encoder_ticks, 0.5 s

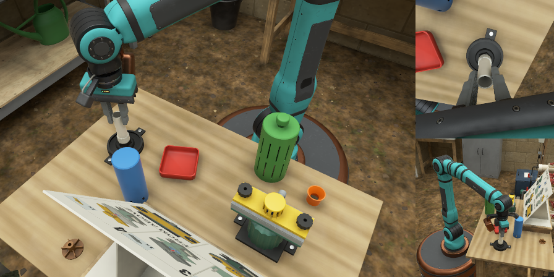R joints 35 -7 110 0 76 121, 487 -295 108, 0 0 -100, 41 -91 0, 24. Camera 879 164 695, -57 -31 -76, -49 87 1
2443,1966,3305,2049,2916,3422,24

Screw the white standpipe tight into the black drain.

2444,1966,3305,2050,2918,3426,42
